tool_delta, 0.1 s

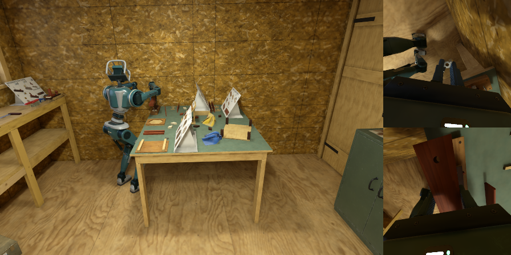R -504 712 2652, 1 100 0, 100 -1 3, 55. L -722 707 2648, 0 100 0, 65 1 76, 16. Base. Camera 839, -1 38 92, 100 2 0

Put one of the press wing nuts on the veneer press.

R508492505500500501490 L500500500500500500484 B500500500
